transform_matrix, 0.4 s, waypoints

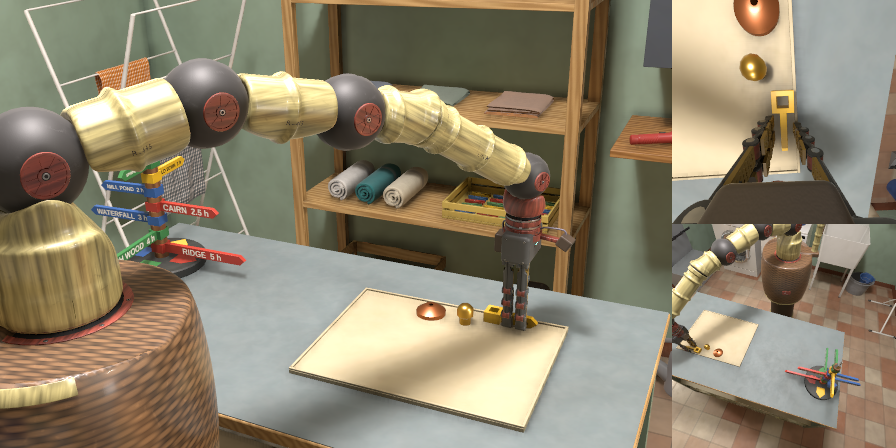R 592 -601 853, 0 0 -100, 95 -32 0, 31. Base. Camera -776 -513 1619, 90 17 -39, 17 -99 -4
matrix: 0.323 0.946 0.000 0.592 0.946 -0.323 0.003 -0.601 0.003 -0.001 -1.000 0.853; gripper: 0.031
base: 0.000 0.000 0.000

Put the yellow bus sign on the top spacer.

matrix: 0.331 0.944 -0.001 0.592 0.944 -0.331 0.004 -0.601 0.003 -0.002 -1.000 0.851; gripper: 0.000
